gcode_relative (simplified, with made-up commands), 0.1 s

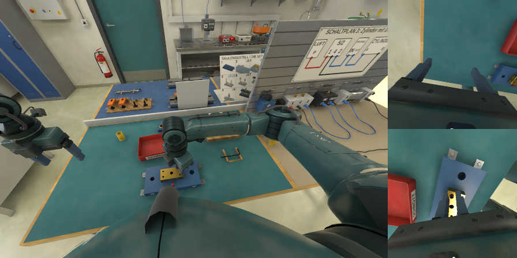R 361 -3 62, 0 0 -100, -86 -52 0, 17. L 410 369 151, 0 0 -100, 0 -100 0, 95. Base. Head -10 45. Camera 109 -14 521, 70 -12 -71, -17 -99 0

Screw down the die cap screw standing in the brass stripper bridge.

T1 G91 G1 X1.0 Y0.0 Z1.0 A0.0 B0.0 C11.7 S16.8
